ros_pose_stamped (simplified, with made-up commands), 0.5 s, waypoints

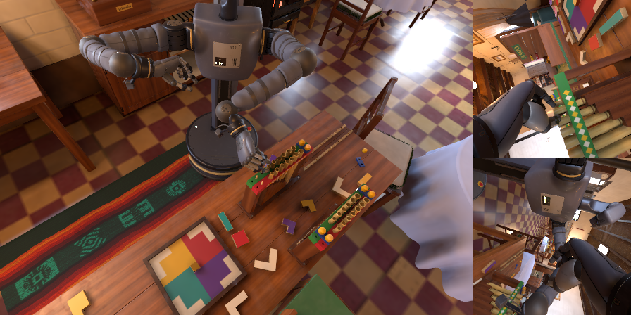R 418 -122 1120, 31 84 -44, -93 35 2, 14, tips 15 27 124, 15 67 125, 6 43 74, -10 40 66, -21 39 60. L 676 139 1019, 23 87 -43, -97 26 1, 9, tips 15 -30 124, 15 -64 126, 7 -45 70, -10 -39 64, -22 -41 56. Base. Camera 1095 -18 1730, -53 7 -84, 1 100 8
right_pose: {position: {x: 0.4184, y: -0.1217, z: 1.1203}, orientation: {x: -0.478, y: 0.702, z: 0.308, w: 0.429}}
right_gripper: {position: 0.0137}
right_thumb: {thumb_x: 0.0146, thumb_y: 0.0265, thumb_z: 0.1239}
right_index: {index_x: 0.0151, index_y: 0.0672, index_z: 0.1252}
right_middle: {middle_x: 0.0062, middle_y: 0.0433, middle_z: 0.0740}
right_ring: {ring_x: -0.0097, ring_y: 0.0402, ring_z: 0.0661}
right_little: {little_x: -0.0214, little_y: 0.0392, little_z: 0.0597}
left_pose: {position: {x: 0.6762, y: 0.1389, z: 1.0187}, orientation: {x: -0.512, y: 0.671, z: 0.328, w: 0.423}}
left_gripper: {position: 0.0094}
left_thumb: {thumb_x: 0.0148, thumb_y: -0.0300, thumb_z: 0.1243}
left_index: {index_x: 0.0150, index_y: -0.0636, index_z: 0.1259}
left_middle: {middle_x: 0.0065, middle_y: -0.0452, middle_z: 0.0699}
left_ring: {ring_x: -0.0100, ring_y: -0.0395, ring_z: 0.0636}
left_little: {little_x: -0.0219, little_y: -0.0409, little_z: 0.0564}
base: {forward: 0.0000, left: 0.0000, turn_left: 0.000}

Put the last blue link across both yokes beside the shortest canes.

right_pose: {position: {x: 0.4183, y: -0.1217, z: 1.1203}, orientation: {x: -0.477, y: 0.703, z: 0.308, w: 0.428}}
right_gripper: {position: 0.0139}
right_thumb: {thumb_x: 0.0147, thumb_y: 0.0263, thumb_z: 0.1239}
right_index: {index_x: 0.0150, index_y: 0.0668, index_z: 0.1251}
right_middle: {middle_x: 0.0061, middle_y: 0.0435, middle_z: 0.0742}
right_ring: {ring_x: -0.0099, ring_y: 0.0400, ring_z: 0.0659}
right_little: {little_x: -0.0211, little_y: 0.0385, little_z: 0.0590}
left_pose: {position: {x: 0.6190, y: 0.1338, z: 1.0623}, orientation: {x: -0.512, y: 0.671, z: 0.328, w: 0.423}}
left_gripper: {position: 0.0093}
left_thumb: {thumb_x: 0.0147, thumb_y: -0.0303, thumb_z: 0.1243}
left_index: {index_x: 0.0150, index_y: -0.0644, index_z: 0.1261}
left_middle: {middle_x: 0.0066, middle_y: -0.0441, middle_z: 0.0726}
left_ring: {ring_x: -0.0100, ring_y: -0.0406, ring_z: 0.0657}
left_little: {little_x: -0.0210, little_y: -0.0388, little_z: 0.0600}
base: {forward: 0.0000, left: 0.0000, turn_left: 0.001}
